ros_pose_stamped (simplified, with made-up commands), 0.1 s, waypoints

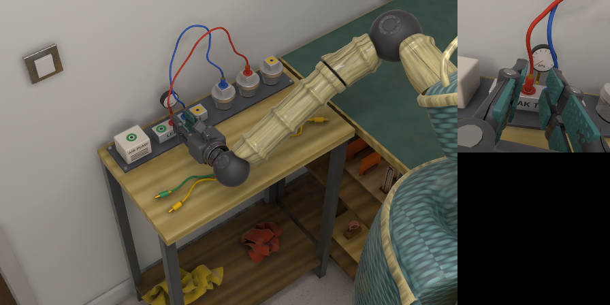R 752 324 84, 95 26 -18, 25 -96 -9, 25. Camera -449 558 1389, 62 -18 -76, -31 -95 -2
pose: {position: {x: 0.7522, y: 0.3245, z: 0.0844}, orientation: {x: -0.766, y: -0.067, z: -0.629, w: 0.114}}
gripper: {position: 0.0254}

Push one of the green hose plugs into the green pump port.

pose: {position: {x: 0.7457, y: 0.3211, z: 0.0893}, orientation: {x: -0.792, y: -0.042, z: -0.598, w: 0.115}}
